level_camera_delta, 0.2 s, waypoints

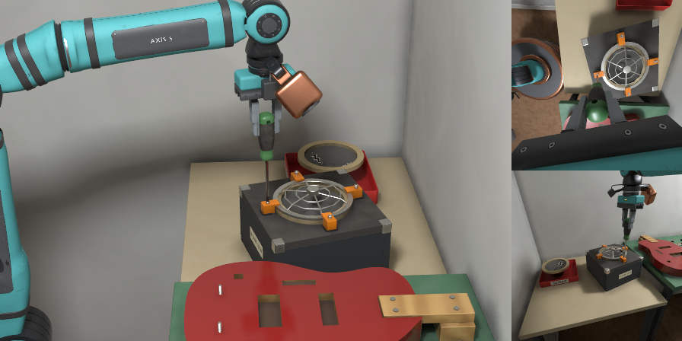R 8 719 1525, 0 100 0, 96 0 29, 31. Base. Camera 1814, -1 47 88, 100 2 0

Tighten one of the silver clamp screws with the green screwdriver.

R500502502500578500492 B500500500
